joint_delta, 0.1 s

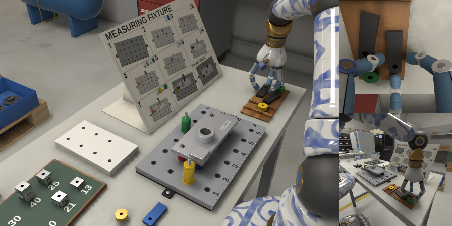R joints 70 46 14 74 -10 62 -25, 326 -497 20, 1 1 -100, 86 -50 0, 39, tips 0 -27 146, 24 14 147, -24 14 146. Torso joints 471. Base. Camera 85 442 593, 45 -67 -60, -83 -55 -1

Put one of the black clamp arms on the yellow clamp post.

R500499500502500498499497t500502500i497499500m502499500 B500500500
